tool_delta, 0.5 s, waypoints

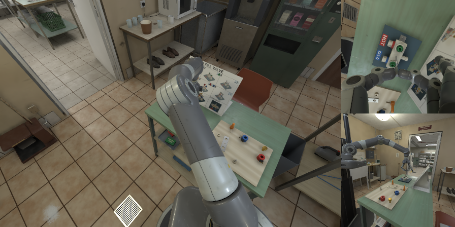R 128 727 685, 4 100 5, 35 -6 94, 4, tips 0 -18 158, 30 94 176, 0 10 160, -30 98 175. Base. Camera 878, 0 78 63, 100 0 0

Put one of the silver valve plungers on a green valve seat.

R532510555499501500497t500504498i500500500m500493497r500501499 B500500500
